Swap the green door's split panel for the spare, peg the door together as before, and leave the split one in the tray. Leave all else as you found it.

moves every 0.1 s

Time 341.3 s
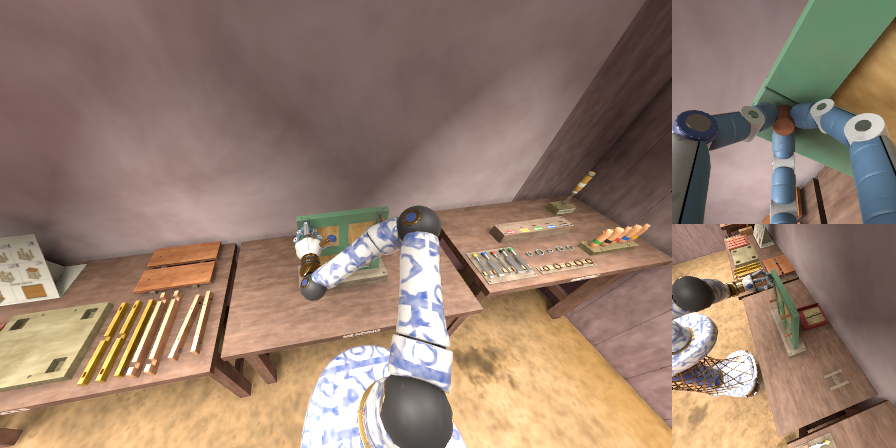C543 R473641396482501598499600498010t500486644i511508645m490506645e548590343 E490543

R501500496t500499500i501501500m500501500
R501500494500499500500t500501500i499500500m501500500
R501499495500499500500t500501499i500500499m501500499
R501499498t500497499i502501499m498502499
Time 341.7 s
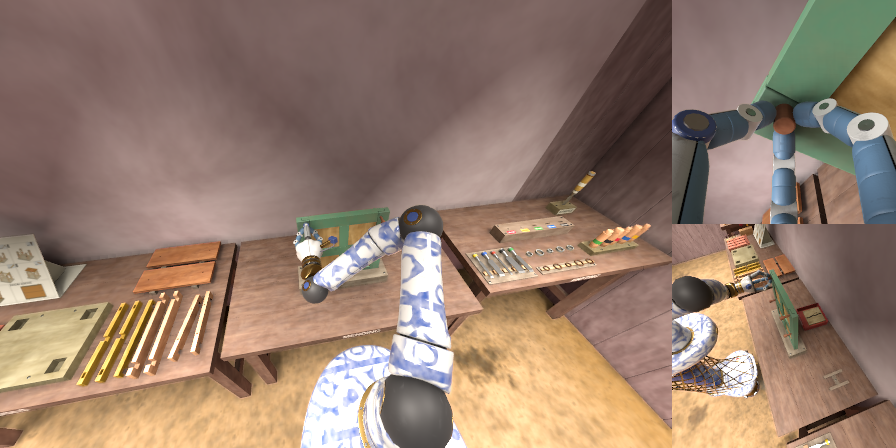C543 R474641393480501598499600498014t500485645i513510646m488507645e549590342 E490543

Rt500496499i503501499m497502499
hold
Rt500500501i502501500
R500500498t500499501i503501501m496502501
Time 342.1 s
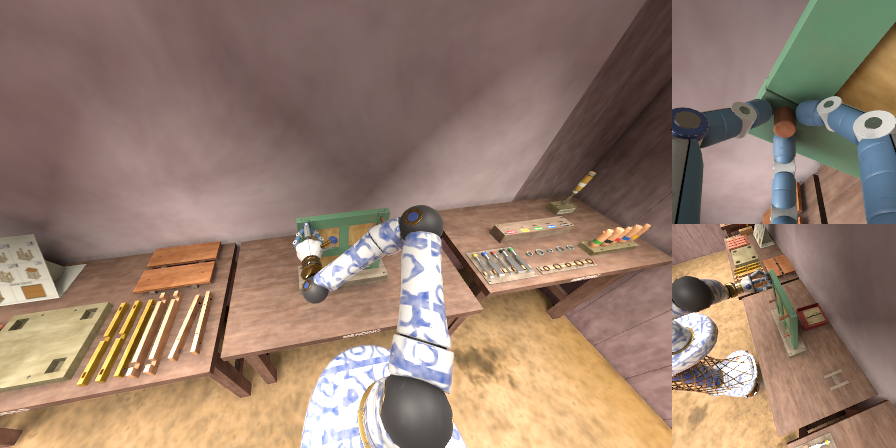C543 R474641393481501598499600498020t500481644i515510645m486509644e549589342 E490543

R502502488t500498502i504501502m495502502
R504507477500499500500t500497502m495502502
R505522477500498500500t500497501
R504538482501497500500t500499500i500499500m500501500e489528510
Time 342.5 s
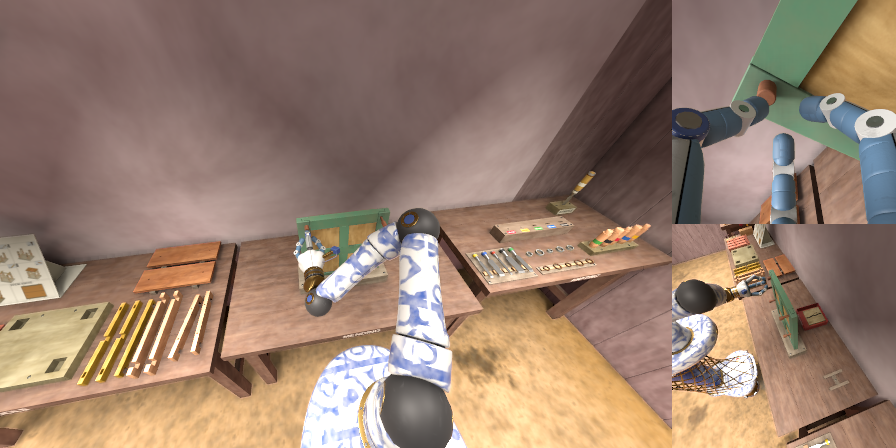C543 R475647385478501598499600498028t500478646i519511646m481511646e549593343 E490543

R503549487501497500500
R503554488501497500500
R503556490500497500500
R502554492500497500500
